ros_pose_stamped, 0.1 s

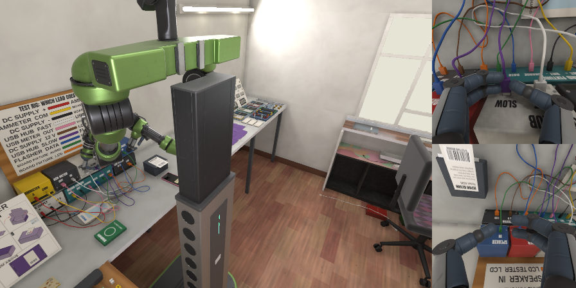R 512 -155 1037, 29 5 -95, -17 99 0, 21, tips 0 -20 130, 12 19 130, -12 19 131. L 637 43 942, -5 -11 -99, 18 98 -12, 9, tips 0 16 128, 12 -9 130, -12 -10 132. Base. Camera -531 576 1757, 47 -72 -50, -83 -56 2
right_pose: {position: {x: 0.5122, y: -0.1545, z: 1.0366}, orientation: {x: -0.085, y: 0.985, z: 0.011, w: 0.150}}
right_gripper: {position: 0.0213}
right_thumb: {thumb_x: 0.0000, thumb_y: -0.0197, thumb_z: 0.1296}
right_index: {index_x: 0.0115, index_y: 0.0186, index_z: 0.1304}
right_middle: {middle_x: -0.0115, middle_y: 0.0188, middle_z: 0.1305}
left_pose: {position: {x: 0.6372, y: 0.0435, z: 0.9416}, orientation: {x: -0.090, y: -0.994, z: 0.058, w: 0.018}}
left_gripper: {position: 0.0087}
left_thumb: {thumb_x: 0.0000, thumb_y: 0.0163, thumb_z: 0.1279}
left_index: {index_x: 0.0115, index_y: -0.0087, index_z: 0.1295}
left_middle: {middle_x: -0.0115, middle_y: -0.0104, middle_z: 0.1315}
base: {forward: 0.0000, left: 0.0000, turn_left: 0.000}

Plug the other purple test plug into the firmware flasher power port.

right_pose: {position: {x: 0.5128, y: -0.1545, z: 1.0364}, orientation: {x: -0.085, y: 0.985, z: 0.011, w: 0.150}}
right_gripper: {position: 0.0216}
right_index: {index_x: 0.0115, index_y: 0.0187, index_z: 0.1304}
right_middle: {middle_x: -0.0115, middle_y: 0.0193, middle_z: 0.1306}
left_pose: {position: {x: 0.6424, y: 0.0433, z: 0.9428}, orientation: {x: -0.090, y: -0.995, z: 0.043, w: 0.016}}
left_gripper: {position: 0.0000}
left_thumb: {thumb_x: 0.0000, thumb_y: 0.0083, thumb_z: 0.1239}
left_index: {index_x: 0.0115, index_y: -0.0027, index_z: 0.1260}
left_middle: {middle_x: -0.0115, middle_y: -0.0006, middle_z: 0.1256}
base: {forward: -0.0001, left: 0.0000, turn_left: 0.000}
